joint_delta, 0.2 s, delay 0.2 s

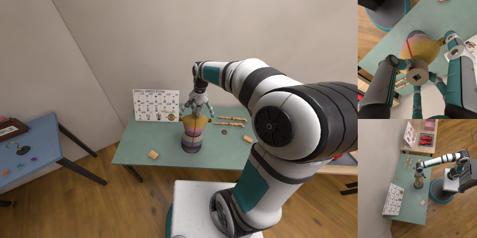R joints -14 6 106 -1 67 16, 519 111 398, 1 -1 -100, 100 -3 1, 45, tips 0 -27 146, 90 -29 145, 18 26 146, -19 26 146, -91 -30 145. Torso joints 674. Base. Camera 19 191 897, 65 3 -76, 5 -100 0

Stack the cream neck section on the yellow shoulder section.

R501512522500466500485t500528484i500500501m482477485r518476484l500500500 B500500500
